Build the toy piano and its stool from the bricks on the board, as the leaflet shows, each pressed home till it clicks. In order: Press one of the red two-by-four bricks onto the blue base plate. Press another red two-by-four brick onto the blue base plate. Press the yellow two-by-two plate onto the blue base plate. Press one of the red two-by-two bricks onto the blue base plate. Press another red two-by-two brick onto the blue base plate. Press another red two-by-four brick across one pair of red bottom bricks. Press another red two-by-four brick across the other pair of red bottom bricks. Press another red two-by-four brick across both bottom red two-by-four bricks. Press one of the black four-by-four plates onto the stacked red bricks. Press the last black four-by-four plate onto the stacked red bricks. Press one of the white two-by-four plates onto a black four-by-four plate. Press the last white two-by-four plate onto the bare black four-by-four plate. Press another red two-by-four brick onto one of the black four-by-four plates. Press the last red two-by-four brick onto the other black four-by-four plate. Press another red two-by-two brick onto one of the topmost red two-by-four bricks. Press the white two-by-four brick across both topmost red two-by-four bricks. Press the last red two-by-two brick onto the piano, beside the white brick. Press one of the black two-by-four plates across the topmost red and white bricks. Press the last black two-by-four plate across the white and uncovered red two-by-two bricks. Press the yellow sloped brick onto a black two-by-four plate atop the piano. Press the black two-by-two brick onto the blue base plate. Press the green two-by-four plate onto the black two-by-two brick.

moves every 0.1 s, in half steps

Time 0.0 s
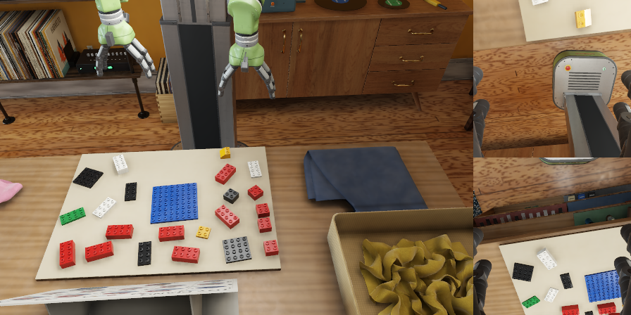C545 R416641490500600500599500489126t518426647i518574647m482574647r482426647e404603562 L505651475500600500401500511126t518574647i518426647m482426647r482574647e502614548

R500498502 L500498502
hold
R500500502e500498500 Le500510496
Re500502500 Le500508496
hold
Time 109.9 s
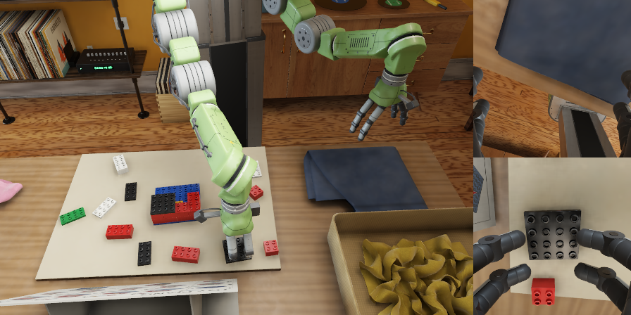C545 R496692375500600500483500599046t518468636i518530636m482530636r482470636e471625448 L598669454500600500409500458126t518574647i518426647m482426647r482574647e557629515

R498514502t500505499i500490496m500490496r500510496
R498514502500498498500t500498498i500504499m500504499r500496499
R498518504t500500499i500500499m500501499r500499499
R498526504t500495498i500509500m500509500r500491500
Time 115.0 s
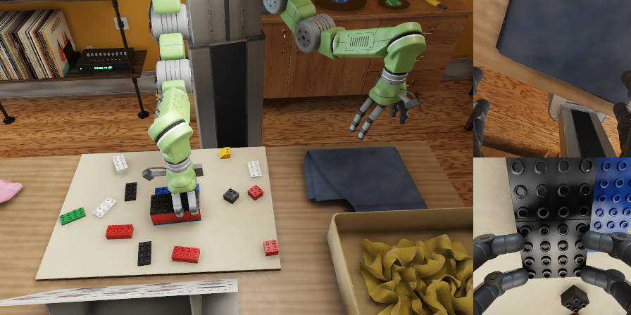C545 R464690405503600504489496599048t518470630i518533631m482534631r482469630e453641476 L598669455500600500409499458126t518574647i518426647m482426647r482574647e557629515

hold
R497518508500502500500t500503501i500492499m500491499r500506500
R497500506496502498500t500501500i500497500m500496500r500502500
R498494504496500498500t500500499i500501501m500501501r500501500
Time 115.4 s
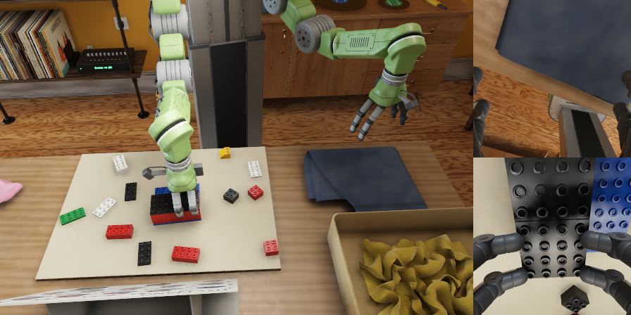C545 R464689405503600503489498599047t518469631i518532631m482533631r482469631e453641478 L598669454500600500409500458126t518574647i518426647m482426647r482574647e557630515

R498492502t500499499i500502502m500502502r500499500
R498490504t500498500i500503504m500503504r500498502
R498488504t500497502i500503504m500503504r500497503
R498488502t500494508i500506508m500506508r500493509
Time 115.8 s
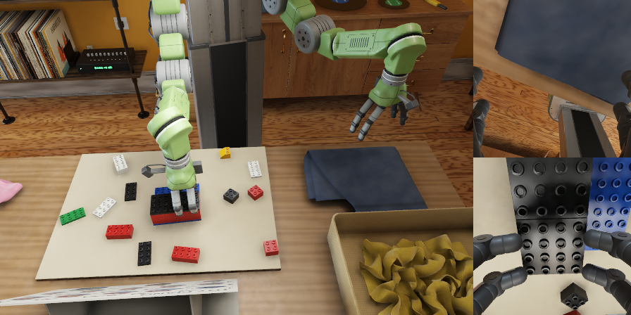C545 R464688405503600502489499599052t518467630i518536635m482537635r482467632e453641479 L597669454500600500409500458126t518574647i518426647m482426647r482574647e557629515

R500490500t500494509i500504505m500503505
R500490500i500502503m500501503
R500490502t500498503m500498500
R498486502
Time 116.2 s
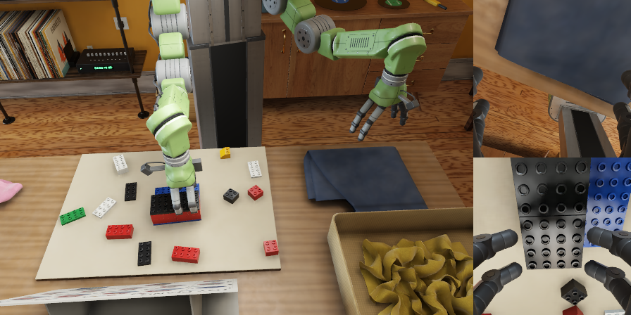C545 R464686405503600502489498599062t518462640i518540640m482540640r482461640e453640478 L597669454500600500409500458126t518574647i518426647m482426647r482574647e557629515

R500480502
R500476502
R500478502
R498486502
